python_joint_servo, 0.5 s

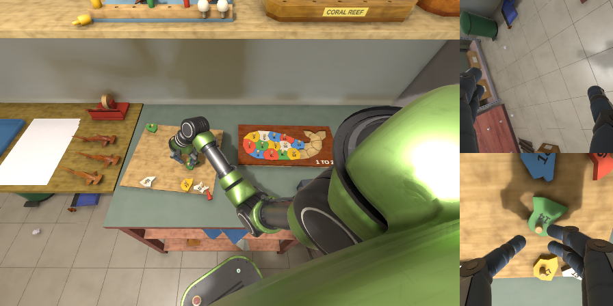R joints -5 14 94 30 -81 133, 588 -125 62, 0 0 -100, -58 -81 0, 26, tips 0 -22 146, 12 21 147, -12 21 147. L joints 85 -12 113 0 -108 -64, 189 526 2, 59 14 -80, -72 -36 -60, 126, tips 0 75 145, 12 -74 147, -12 -74 147. Torso joints 625. Base. Head -32 56. Camera 93 -37 819, 47 -30 -83, -53 -85 0
right.servo_j([-0.082, 0.251, 1.643, 0.518, -1.417, 2.317])
right.gripper.move(0.026)
right.move_thumb(0.000, -0.022, 0.146)
right.move_index(0.012, 0.021, 0.147)
right.move_middle(-0.012, 0.021, 0.147)
left.servo_j([1.484, -0.213, 1.979, 0.002, -1.891, -1.111])
left.gripper.move(0.126)
left.move_thumb(0.000, 0.075, 0.145)
left.move_index(0.012, -0.074, 0.147)
left.move_middle(-0.012, -0.074, 0.147)
torso.move(0.625)
base.move(0.000, 0.000, 0.000)
head.move(-0.557, 0.977)

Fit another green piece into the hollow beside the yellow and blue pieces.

right.servo_j([-0.077, 0.247, 1.626, 0.524, -1.404, 2.305])
right.gripper.move(0.016)
right.move_thumb(0.000, -0.016, 0.146)
right.move_index(0.012, 0.015, 0.147)
right.move_middle(-0.012, 0.016, 0.147)
